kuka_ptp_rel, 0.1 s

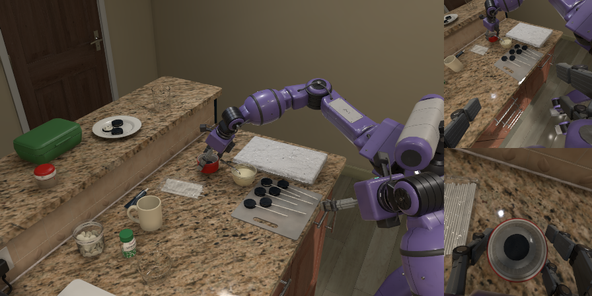R joints 81 108 -62 89 -97 60 54, 610 -619 51, 36 -31 -88, -65 -76 0, 87. L joints 89 68 1 122 -55 90 -1, 410 64 330, 0 -77 -64, -100 -3 3, 128. Torso joints 374. Camera 890 701 918, -22 -83 -51, -97 26 -1

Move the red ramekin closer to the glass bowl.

R: PTP_REL {A1 -0.82, A2 1.52, A3 -0.37, A4 3.20, A5 -0.66, A6 -1.00, A7 2.42}
R: GRIP(78.9)
L: PTP_REL {A1 -0.01, A2 0.03, A3 0.05, A4 0.05, A5 0.04, A6 -0.01, A7 0.03}
